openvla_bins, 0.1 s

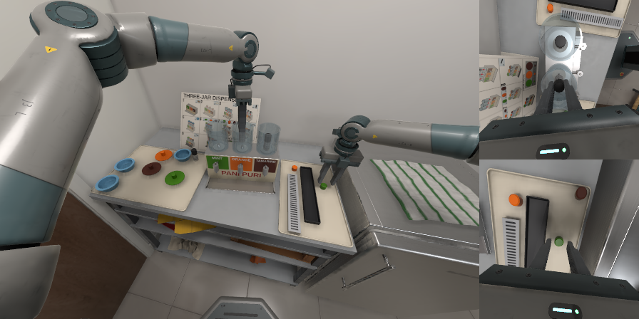R 374 92 688, 0 74 67, 98 13 -15, 41. L 9 -121 617, 0 74 68, 8 67 -74, 25. Base. Head 2 42. Camera 581, 0 -74 -67

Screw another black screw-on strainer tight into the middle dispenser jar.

128 128 128 128 128 128 81 128 129 128 127 128 128 38 128 128 128 128 128
